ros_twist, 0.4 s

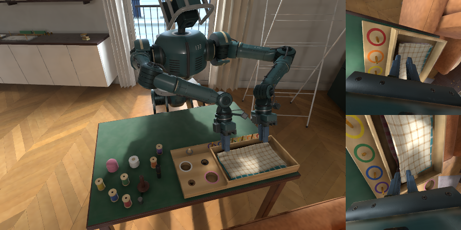R 533 58 55, 41 0 -91, 91 1 41, 16. L 529 239 58, 41 0 -91, 91 1 41, 16. Base. Camera 1037 -274 666, -78 16 -61, 23 97 -3

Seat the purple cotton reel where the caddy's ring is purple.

right_twist: {linear: {x: -0.025, y: 0.000, z: 0.036}, angular: {x: 0.00, y: 0.00, z: 0.00}}
right_gripper: {position: 0.016}
left_twist: {linear: {x: -0.026, y: -0.001, z: 0.035}, angular: {x: 0.00, y: 0.00, z: 0.00}}
left_gripper: {position: 0.016}
cmd_vel: {linear: {x: 0.000, y: 0.000}, angular: {z: 0.000}}
